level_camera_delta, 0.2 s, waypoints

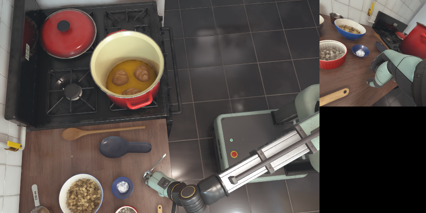R -9 1010 -20, -10 99 -12, -77 0 63, 29, tips 15 25 124, 24 69 125, 6 69 125, -10 41 66. Camera 1059, 1 96 29, 100 -1 0

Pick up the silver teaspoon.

R498502541500501500501t500500500i500500500m500500500r500500500
